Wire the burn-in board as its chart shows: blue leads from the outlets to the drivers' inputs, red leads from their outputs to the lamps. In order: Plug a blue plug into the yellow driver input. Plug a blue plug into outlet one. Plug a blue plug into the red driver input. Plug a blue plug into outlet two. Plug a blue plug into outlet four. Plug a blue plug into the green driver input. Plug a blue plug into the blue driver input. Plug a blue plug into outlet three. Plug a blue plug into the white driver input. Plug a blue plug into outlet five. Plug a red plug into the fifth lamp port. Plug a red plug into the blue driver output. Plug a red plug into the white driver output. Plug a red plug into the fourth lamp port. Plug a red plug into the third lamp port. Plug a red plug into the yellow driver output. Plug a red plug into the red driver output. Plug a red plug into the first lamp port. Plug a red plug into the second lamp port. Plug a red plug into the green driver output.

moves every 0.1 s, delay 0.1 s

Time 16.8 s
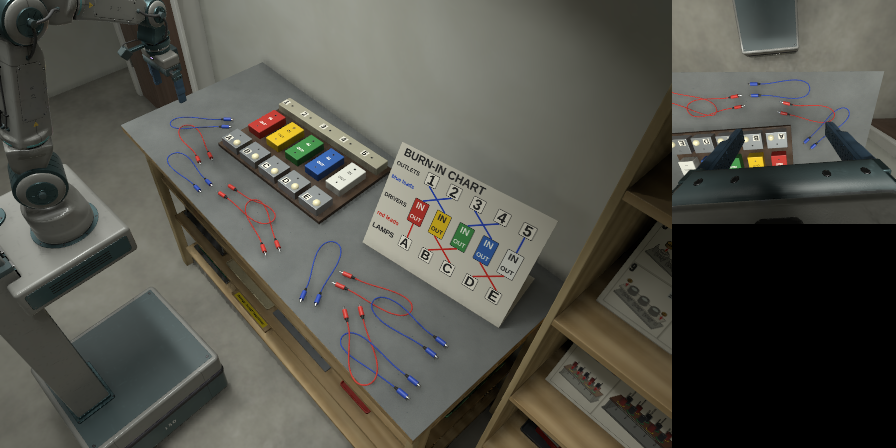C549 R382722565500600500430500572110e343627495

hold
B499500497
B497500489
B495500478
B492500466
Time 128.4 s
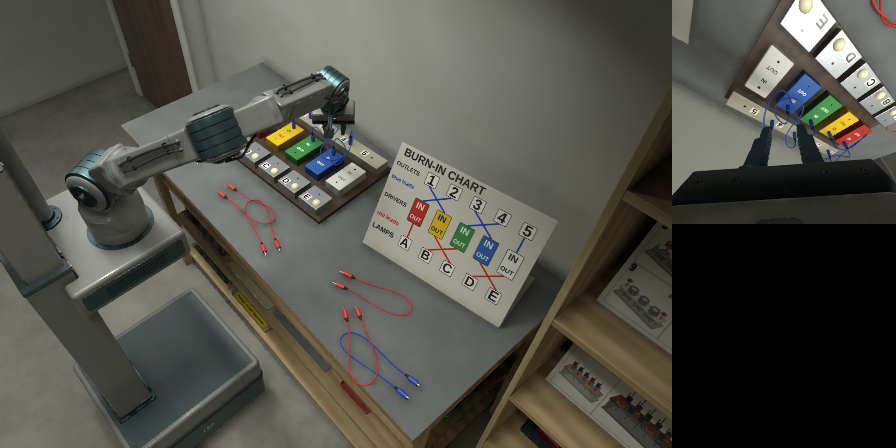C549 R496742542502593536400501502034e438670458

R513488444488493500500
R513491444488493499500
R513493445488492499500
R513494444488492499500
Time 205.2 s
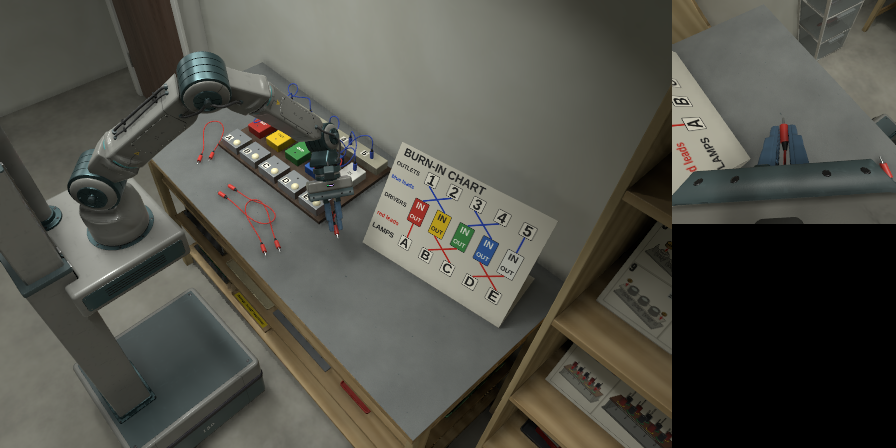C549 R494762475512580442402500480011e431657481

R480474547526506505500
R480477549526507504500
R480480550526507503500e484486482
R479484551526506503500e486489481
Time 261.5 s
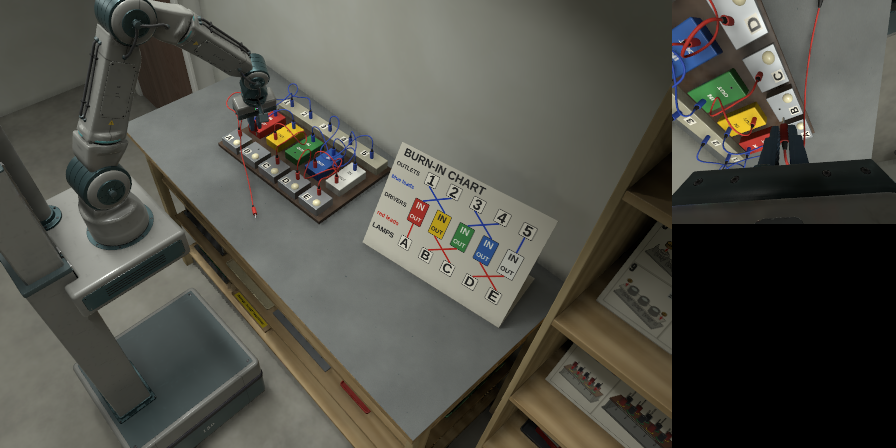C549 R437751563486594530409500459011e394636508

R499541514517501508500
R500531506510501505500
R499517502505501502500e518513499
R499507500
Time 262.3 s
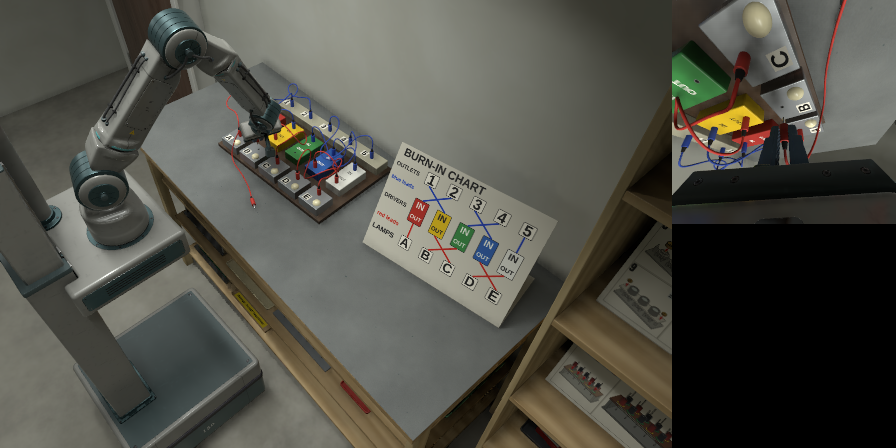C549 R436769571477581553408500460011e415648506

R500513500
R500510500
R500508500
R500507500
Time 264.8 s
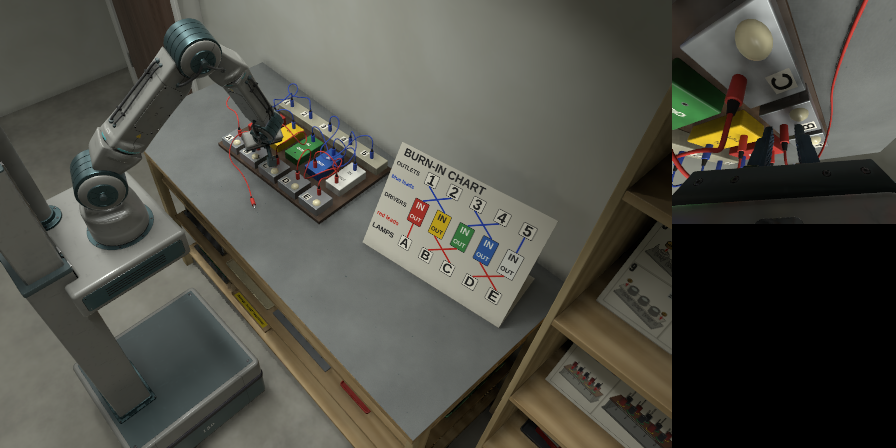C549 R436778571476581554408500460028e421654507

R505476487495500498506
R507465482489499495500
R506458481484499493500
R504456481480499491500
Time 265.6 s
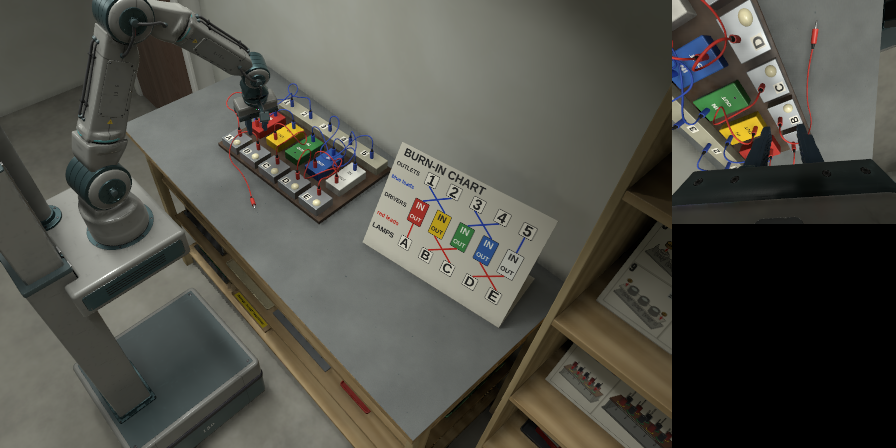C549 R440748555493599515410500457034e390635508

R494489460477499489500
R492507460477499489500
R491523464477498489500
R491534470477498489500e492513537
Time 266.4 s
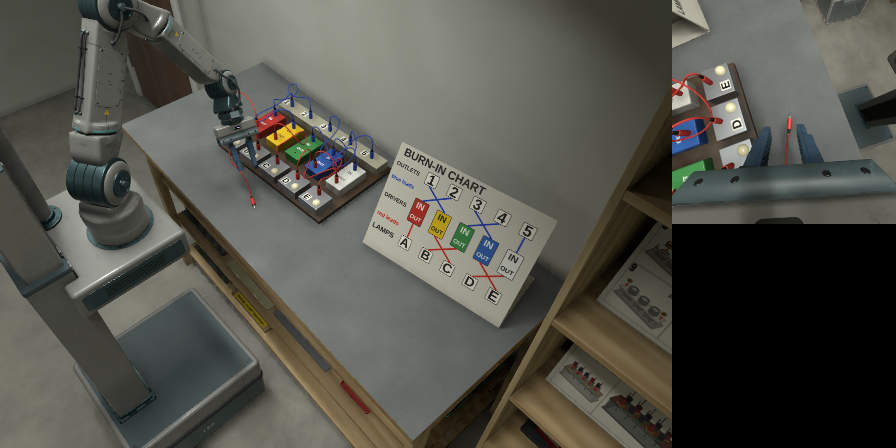C549 R434763529525584452411500454034e376640527

R497542495481498490500
R498532496486498492500
R499519498492499495500
R500508499496500498500
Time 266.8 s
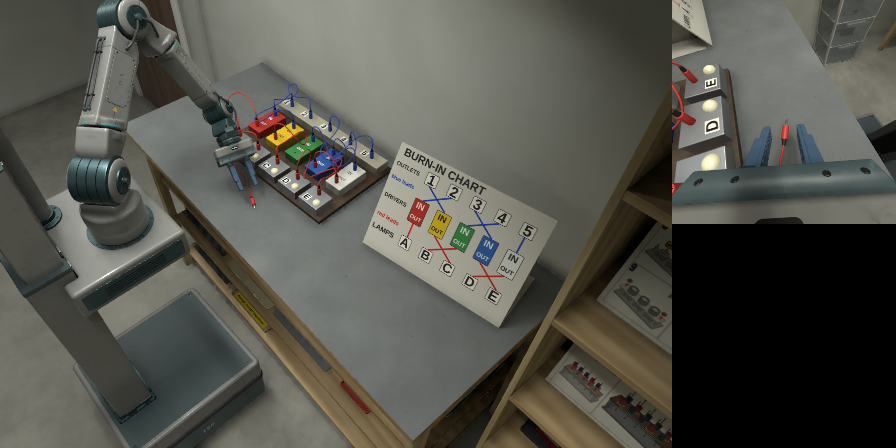C549 R433779527536566434412500452034e371662552

hold
hold
hold
R503507495501499500494
R506515491501498500500
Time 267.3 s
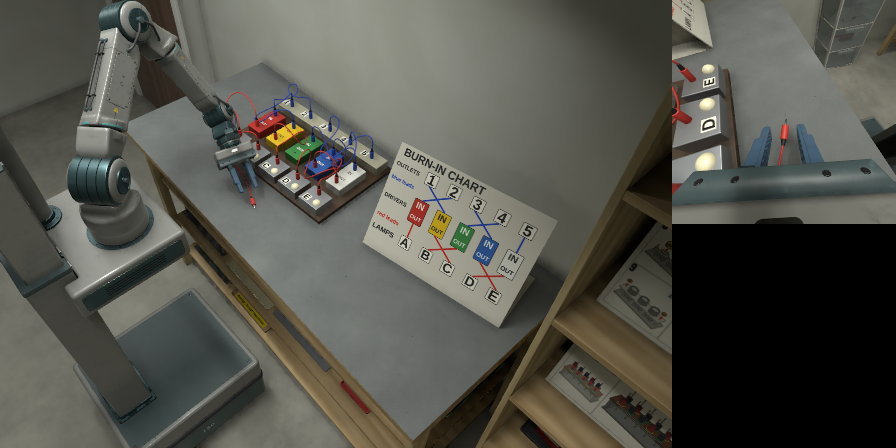C549 R433780527537564432412500452034e371665555

R506519491500498500500
R504519494500498500500
R502516497
R500510499
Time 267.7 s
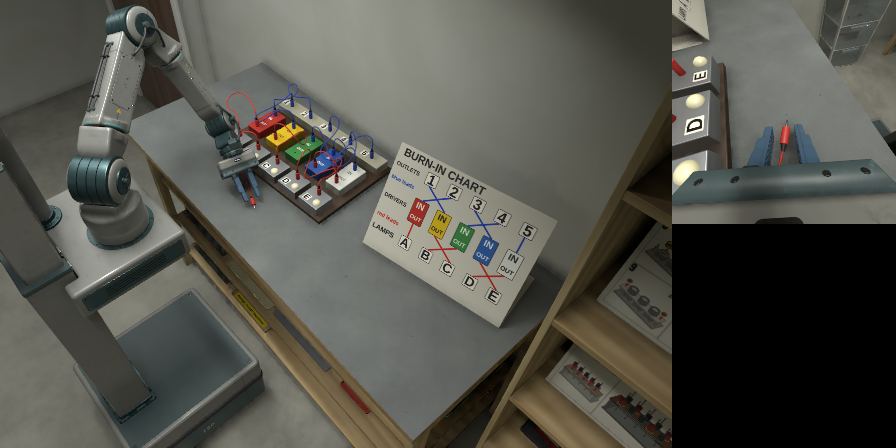C549 R435787524538564434414500450028e372671559

R500505500
hold
hold
R500501501
R500499501
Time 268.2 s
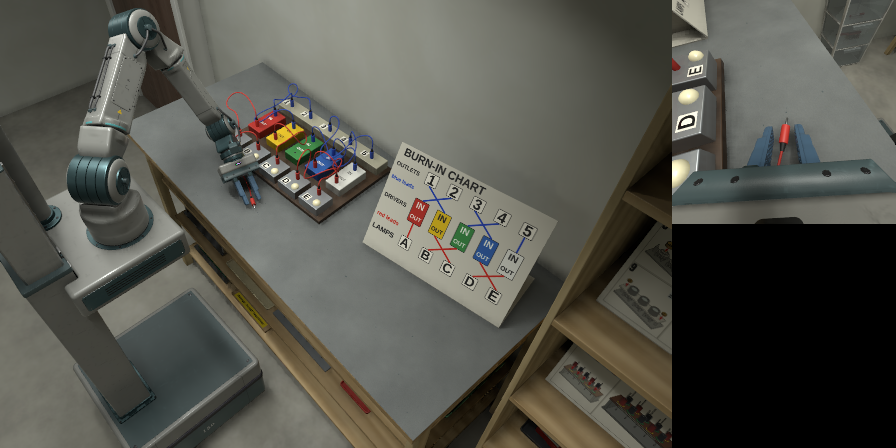C549 R435789524539564434414500449028e372673560

hold
hold
hold
R500500500500500500487
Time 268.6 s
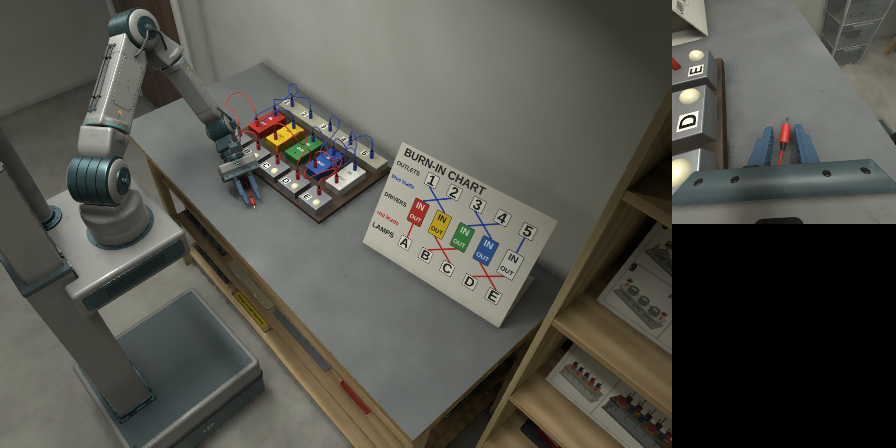C549 R435789524539564434414500449028e373673560

hold
hold
hold
R500500500500500500485
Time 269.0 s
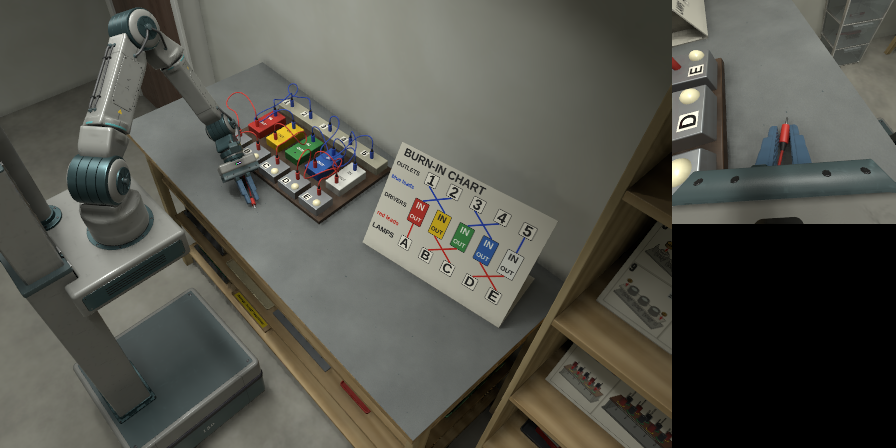C549 R435789524539564434414500449015e373673560

hold
hold
hold
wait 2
R501489500503501502500
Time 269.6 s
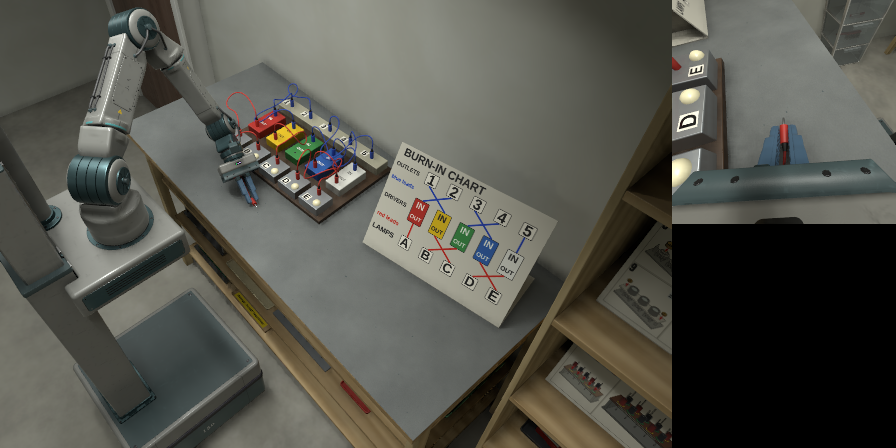C549 R435789524539564434414500449011e372673560

R502476502507503504500e506468479
R505463505513506507500e515450460
R507456510518509509500e523441443
R511453514521510510500
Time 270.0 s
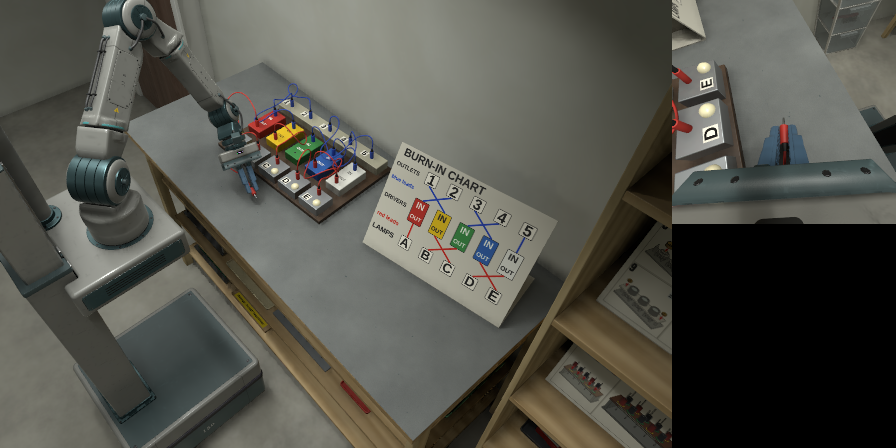C549 R436778526530575442411500455011e376660551

R514454518522510510500
R516456523523510509500
R518458526524510508500
R520462529524510507500
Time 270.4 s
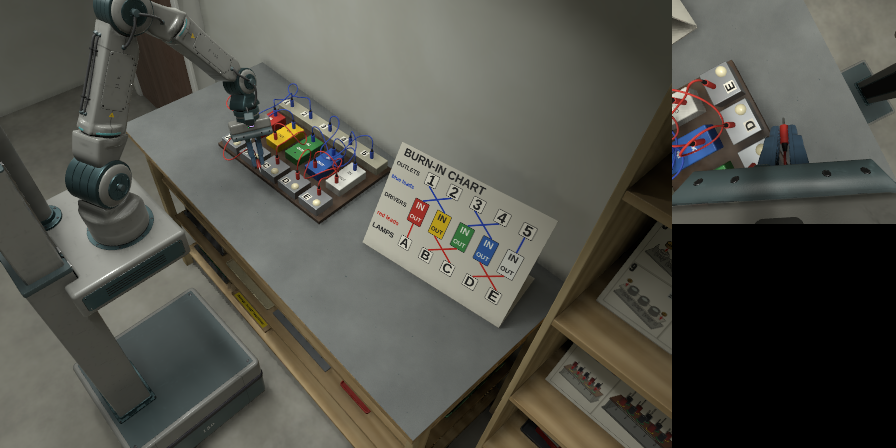C549 R442759534511594467405500469011e385640524

R522465531524510507500
R524471534524510506500
R526477537525510505500
R526490539525510504500
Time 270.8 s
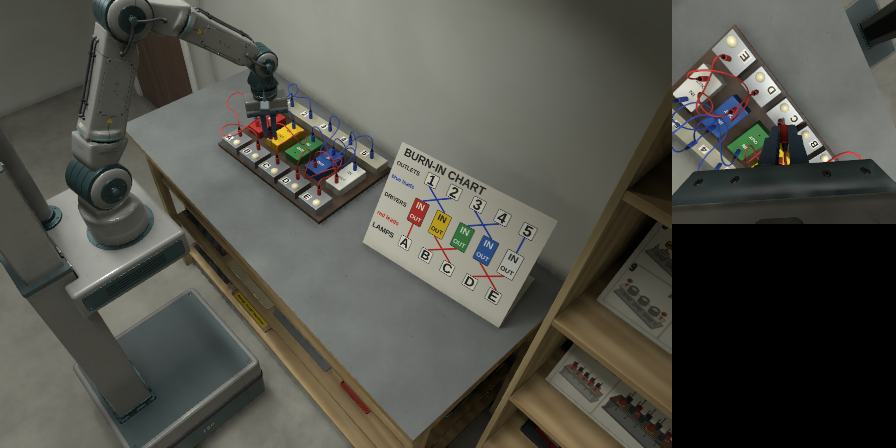C549 R452745548500600501401500483011e390635511

R526504539525510503500
R522523533526510502500
R517538525526510501500
R510546515525510500500e543519480
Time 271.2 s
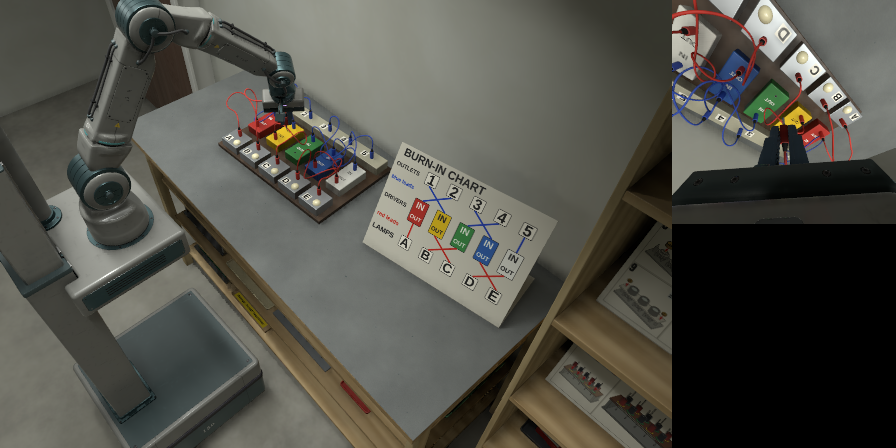C549 R461749563498593537400500497011e400639507

R506547508523510499500
R503541503517508499500
R502532500511506499500
R499519500506503499500
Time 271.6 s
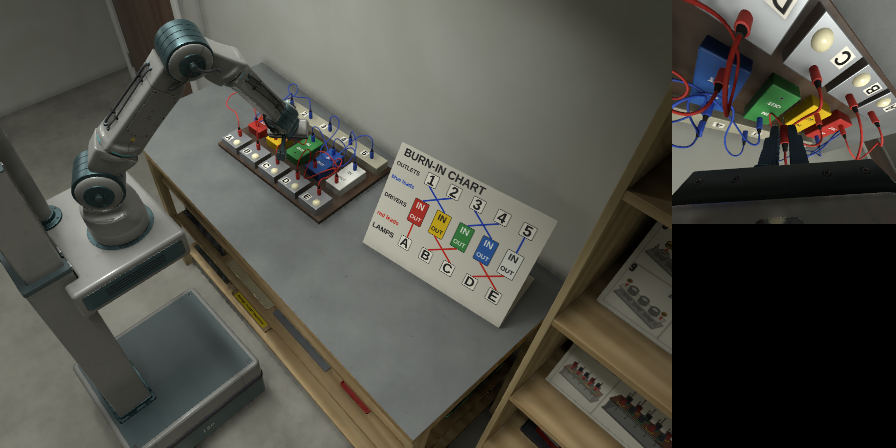C549 R464766566506579561400500509011e420648496

R498508500
hold
hold
hold
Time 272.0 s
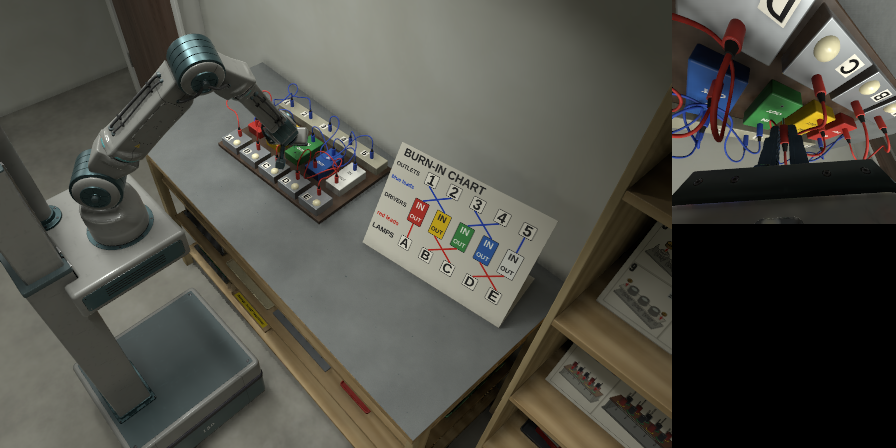C549 R464769566507577564401500511011e426653490

hold
R500507500
R501513500
R501513500
R501510500
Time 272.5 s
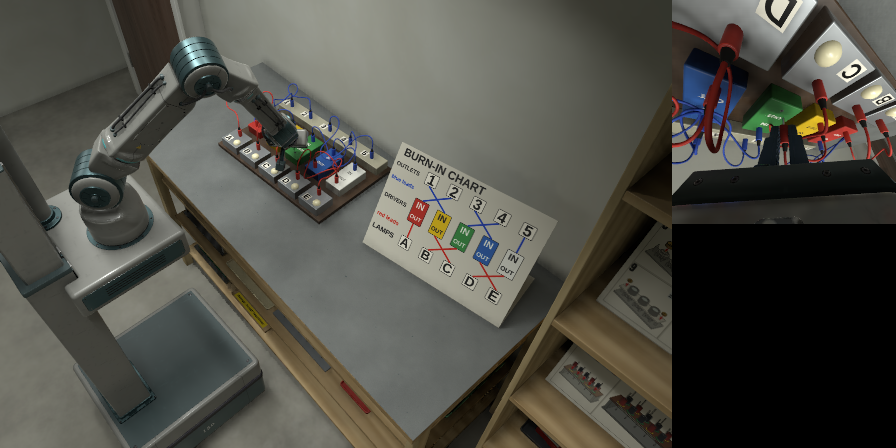C549 R464772566507577564401500511011e428655490

R500508500
R500507500
hold
R500503500
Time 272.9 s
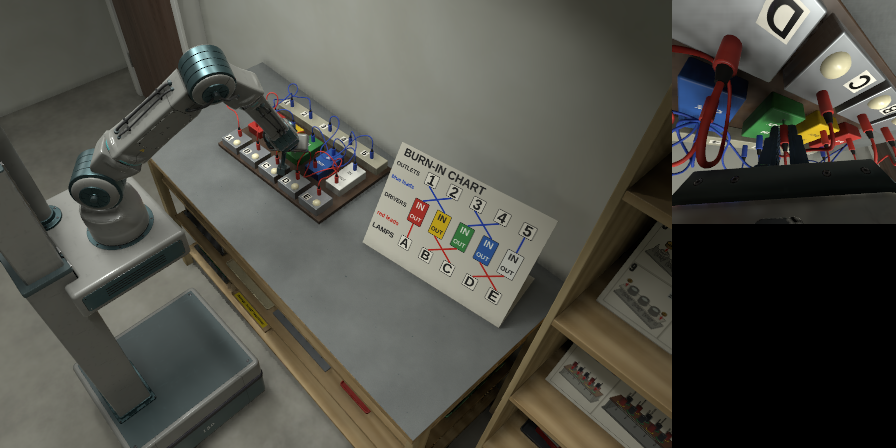C549 R464776566507577564401500511011e431658489

R500502500499500501500
hold
hold
hold
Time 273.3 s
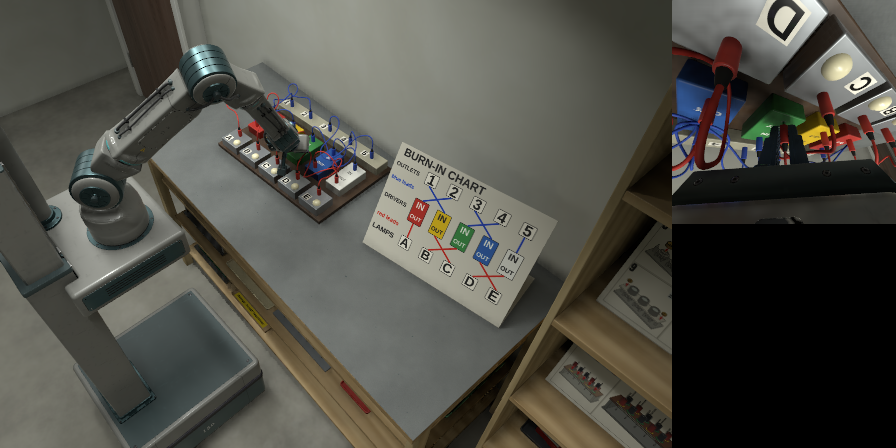C549 R464776566507577563401499511011e431658490

hold
R500504500
R499508500
R500511500
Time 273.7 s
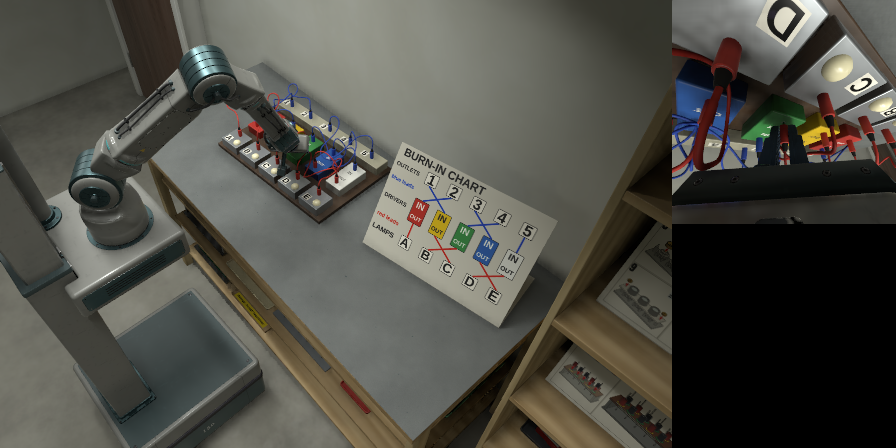C549 R464777566507577564401500511011e431659490

R500512500
R500510500
R500508500
R500505500
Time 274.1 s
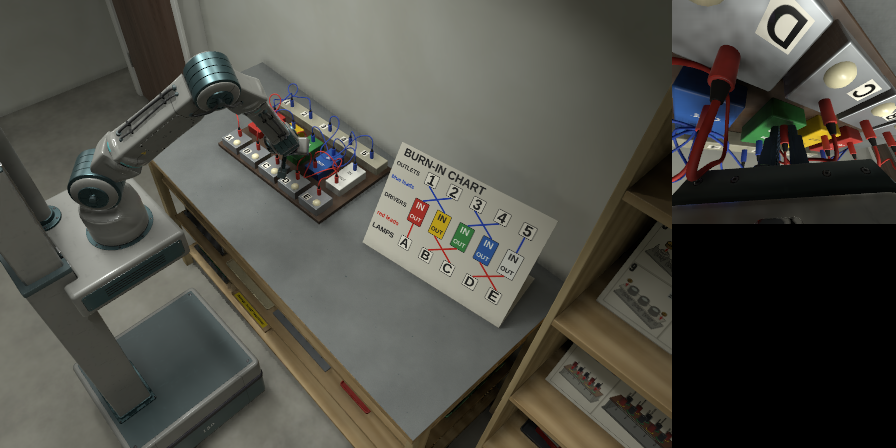C549 R464778566507576565401500511011e433661488

R499501500
R499500500
hold
hold
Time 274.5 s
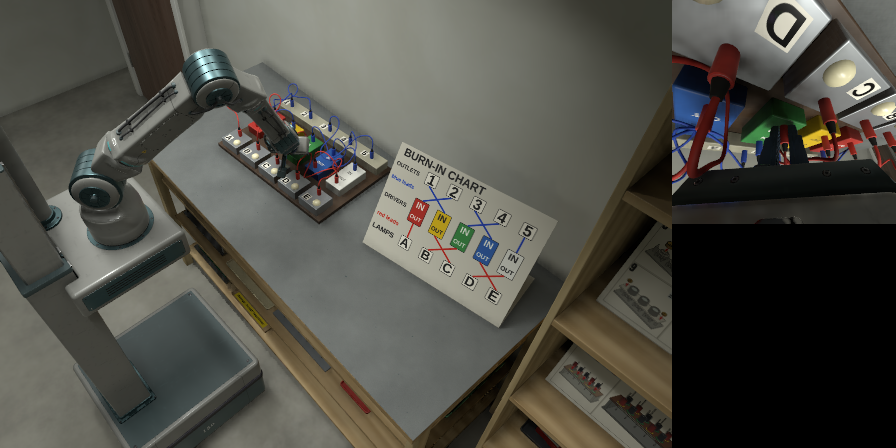C549 R464778566507577564401500511011e432660489

R499500500500500500500
R499500500500500500517
hold
hold
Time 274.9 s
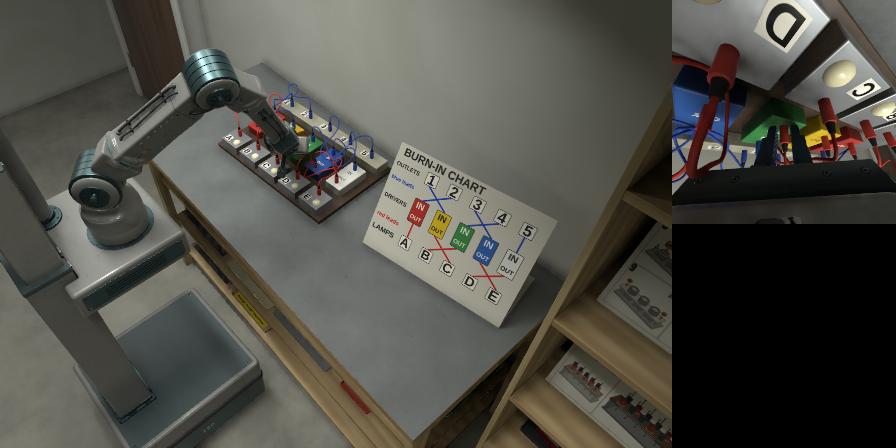C549 R464778566507577564401500511028e433660489

hold
R501499499
R500492494
R499482488499500500500
